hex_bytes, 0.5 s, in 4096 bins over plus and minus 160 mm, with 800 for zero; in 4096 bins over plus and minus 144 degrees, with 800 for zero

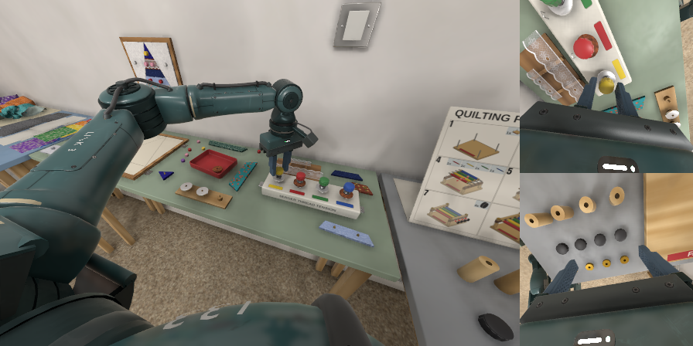R 544 264 14, 0 100 0, 94 0 -35, 110. L 58 322 410, 0 100 0, -88 0 -48, 34. Base. Head 21 40. Camera 405, 0 64 77, 100 0 0

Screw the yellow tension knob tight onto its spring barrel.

8008008008008008000007FF8008038008014ACB02800800800800800
